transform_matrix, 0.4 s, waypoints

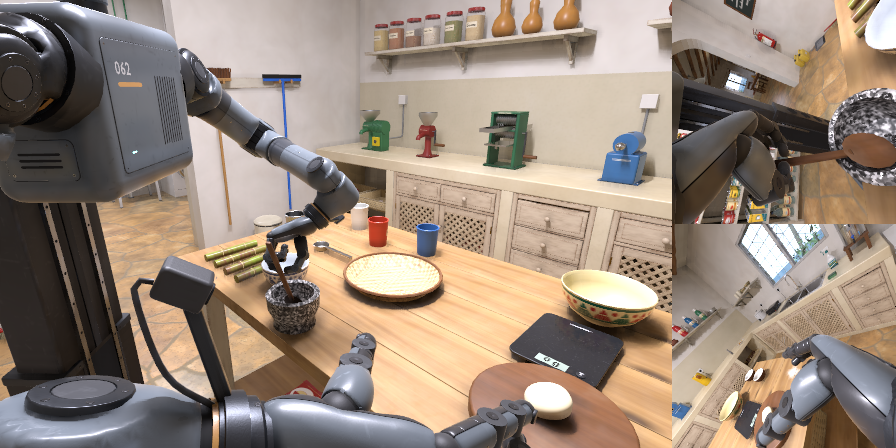R 505 -381 356, 49 84 -23, 84 -53 -16, 96, tips 17 -13 122, 29 106 123, 6 107 125, -18 107 121. L 277 151 179, -15 -46 -88, 99 -12 -11, 0, tips 17 -33 108, 25 -55 109, 6 -44 68, -13 -41 60. Camera 451 -614 563, -6 94 -33, 100 6 -2
right matrix: 0.251 0.836 0.488 0.505 0.113 -0.526 0.843 -0.381 0.961 -0.157 -0.226 0.356; gripper: 0.096; thumb: 0.017 -0.013 0.122; index: 0.029 0.106 0.123; middle: 0.006 0.107 0.125; ring: -0.018 0.107 0.121
left matrix: 0.052 0.987 -0.150 0.277 0.881 -0.116 -0.460 0.151 -0.471 -0.108 -0.875 0.179; gripper: 0.000; thumb: 0.017 -0.033 0.108; index: 0.025 -0.055 0.109; middle: 0.006 -0.044 0.068; ring: -0.013 -0.041 0.060

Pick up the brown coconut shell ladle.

right matrix: 0.251 0.836 0.488 0.505 0.113 -0.526 0.843 -0.381 0.961 -0.157 -0.226 0.357
left matrix: -0.135 0.990 -0.043 0.294 0.907 0.106 -0.408 0.147 -0.399 -0.095 -0.912 0.172; thumb: 0.018 -0.037 0.106; index: 0.025 -0.052 0.108
